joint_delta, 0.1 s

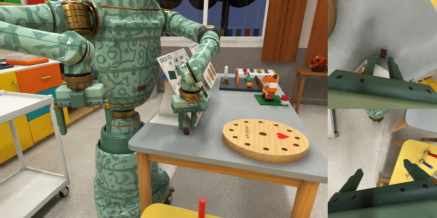R joints 111 91 -118 132 -129 92 -123, 334 -388 851, -1 0 -100, 68 74 0, 110. L joints 89 -8 -106 66 -118 98 5, 442 -61 772, -16 14 -98, -64 -76 0, 32. Torso joints 262. Base. Camera 852 -663 1110, -61 71 -35, 76 65 -1

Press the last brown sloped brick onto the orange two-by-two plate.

L496499498496498496499500
